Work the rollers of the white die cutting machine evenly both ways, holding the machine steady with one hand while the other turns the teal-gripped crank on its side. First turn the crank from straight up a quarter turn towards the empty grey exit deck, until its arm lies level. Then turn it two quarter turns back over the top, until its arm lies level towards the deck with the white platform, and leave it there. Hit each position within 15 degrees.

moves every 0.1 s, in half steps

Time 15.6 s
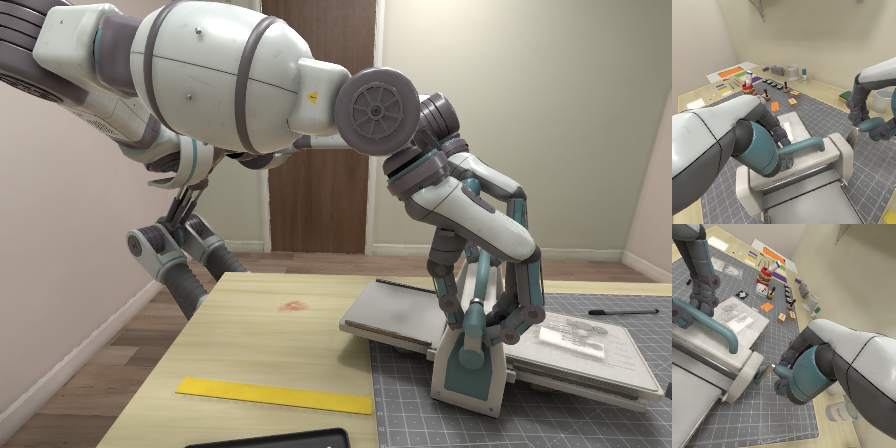C518 R539558341500600501593500463016t522541652i530576654m505578654e405483378 L558552382487592463409504542010t522457653i530425655m506428654e543517529

Ri500496499m500498499 Lt503473489i500518493m500509495
Rt500502500i500497500m500498500 Li499518493
Rt500501500i500498500
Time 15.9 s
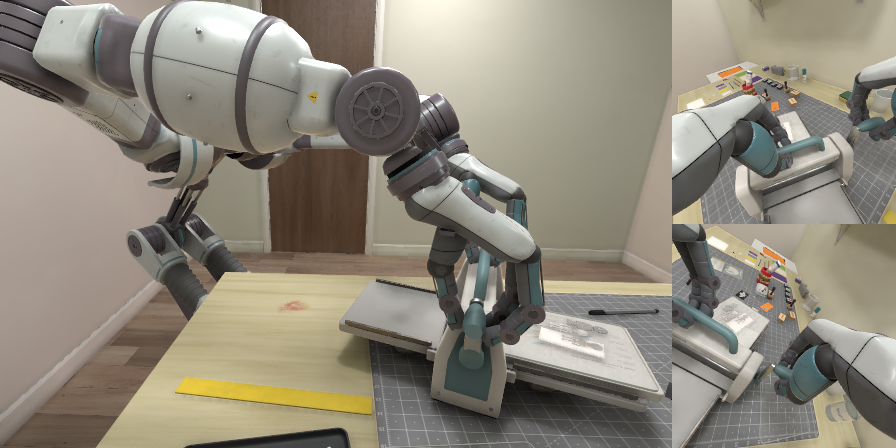C518 R539558341500600501593500463016t522541652i530576654m505577654e405483378 L558552382487592463409504542008t522456653i530426654m506429653e543517529

Rt500499500m500499500 Lm501508497
Ri500499500 Lt503474490
Rt500499500
R498498502t500501500
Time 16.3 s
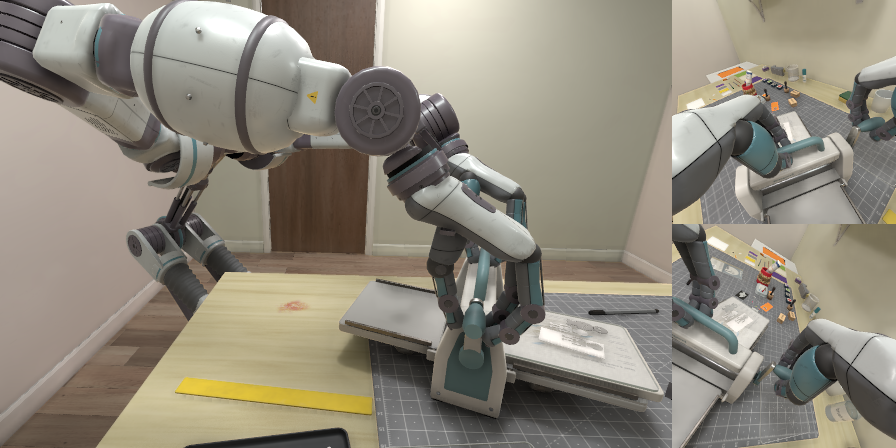C518 R539558341501600501593500463017t522539653i530577655m505577654e405483378 L558552381487592463409504542008t521456653i529426654m506429654e543517529

R493498503498500498500t500504499i500496498m501498499
R489500504499500494500t500507498i500494498m501497499
